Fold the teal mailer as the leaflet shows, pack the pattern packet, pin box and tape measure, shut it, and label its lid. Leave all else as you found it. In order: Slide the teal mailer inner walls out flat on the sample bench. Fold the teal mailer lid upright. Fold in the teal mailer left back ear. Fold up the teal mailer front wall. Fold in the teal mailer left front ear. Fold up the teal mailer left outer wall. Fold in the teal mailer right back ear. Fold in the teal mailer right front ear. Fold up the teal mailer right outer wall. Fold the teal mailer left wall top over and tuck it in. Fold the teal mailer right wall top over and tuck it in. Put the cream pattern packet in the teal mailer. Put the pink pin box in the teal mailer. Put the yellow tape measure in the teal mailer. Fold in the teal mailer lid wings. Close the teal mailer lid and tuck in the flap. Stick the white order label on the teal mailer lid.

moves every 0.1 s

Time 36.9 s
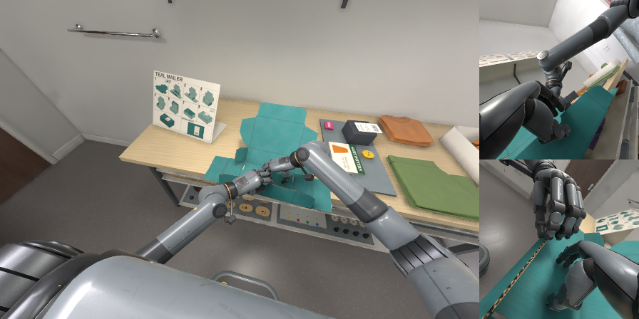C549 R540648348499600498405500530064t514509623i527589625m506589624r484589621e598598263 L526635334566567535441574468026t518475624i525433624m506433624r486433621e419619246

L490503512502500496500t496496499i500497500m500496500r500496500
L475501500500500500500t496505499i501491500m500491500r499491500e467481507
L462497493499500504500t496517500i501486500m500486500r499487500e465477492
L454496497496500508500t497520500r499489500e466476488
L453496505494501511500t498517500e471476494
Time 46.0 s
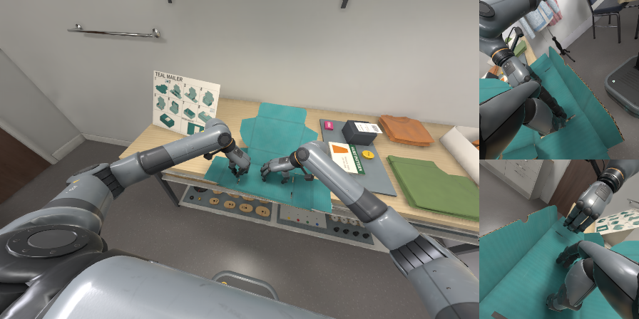C549 R540648347499600498405500530064t514508623i527588625m506589624r484589621e598598263 L498638349487599504404486526000t515460623i524450625m506449624r487449621e412587302

Li500498500
Li500498500
Li500498500
Li500498500
Li500498500
Li500498500
Li500498500
Li500498500
Li500498500
Li500498500
Li500498500
Li500498500
Li500498500
Li500498500
Li500498500
Li500498500
Li500498500
Li500498500
L500501501500499500500i500498500
R502512496 L496500502498494497500t501499499i501494501m500499500r500498500
R502511496 L491500502497487493500t500500499i501492501m500498500
R501510496497500500500 L487500502496484491500t500507500i501489501m500492500r499492500
R501509496497499500500 L486499501496484490500t500503500i501495500m500497500r500498500
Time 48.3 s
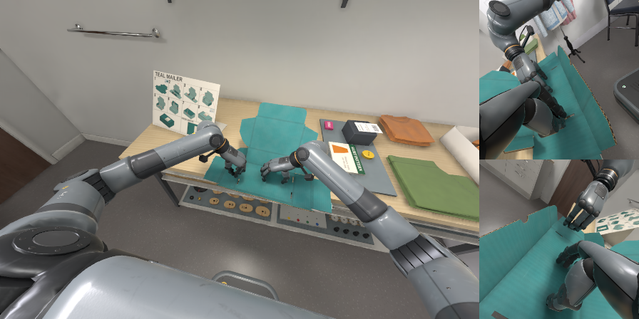C549 R540648347499600497405500530064t515508623i527589625m506589624r484589621e598598263 L495638349495600498401495511000t515462623i524445626m506447624r487446621e407587297

R500509497498497500500 L486499502496484490500t501507500i501491500m500493500r499494500
R499509497498496500500 L487500501496484491500t501502500i500497499m500497500r500498500
R498509497498496500500 L487500501496484491500t501507500i501493499m500492500r499492500
R498509497498496500500 L486500501496483491500t500502500i500498499m500497500r500497500
R498509498498496500500 L486500501496483490500t500507500i501493500m500493500r499492500
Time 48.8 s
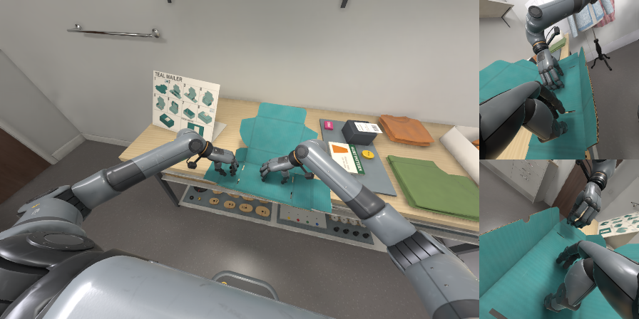C549 R539648348499600497403499525065t517506623i527589625m506587624r484589621e597597265 L489638349512599493402511483015t516469623i525437625m506439624r486438621e397588285

R497509498498496500500 L487500501496484490500t500503500i500498500m500497500r500497500
R498511497498498500500 L487500501496484491500t501507501i501494500m500492500r499492500
R500513497498500500500 L487501502496484491500t501502501i500498500m500497501r500498500
R501513497498501499500 L487501502496484490500t500507500i501493500m500493500r499493500
L487501501496484490500t500501500i500499500m500499500r500499500
